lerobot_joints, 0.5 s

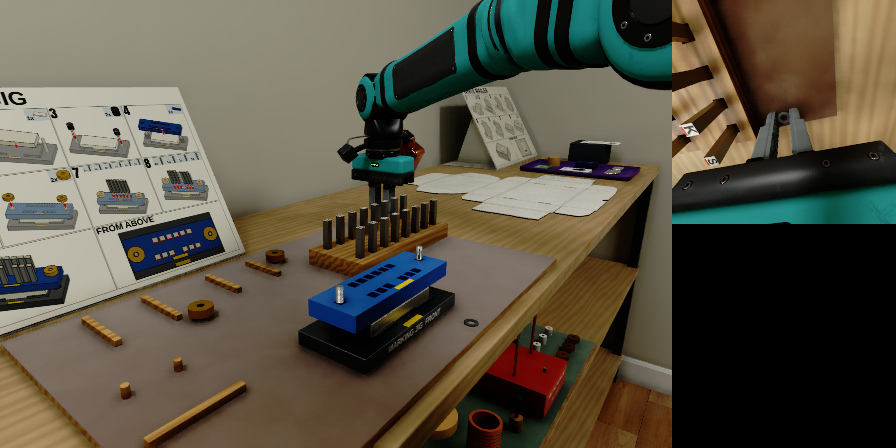R joints 33 23 79 0 78 58, 747 -449 21, 0 0 -100, 100 -3 0, 15. Camera 288 272 258, 60 -75 -28, -79 -62 -1
{"j1.pos": 33.2, "j2.pos": 22.7, "j3.pos": 79.5, "j4.pos": 0.1, "j5.pos": 77.7, "j6.pos": 58.3, "grip.pos": 14}

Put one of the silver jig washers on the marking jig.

{"j1.pos": 32.9, "j2.pos": 20.9, "j3.pos": 73.6, "j4.pos": 0.1, "j5.pos": 85.4, "j6.pos": 58.6, "grip.pos": 11}
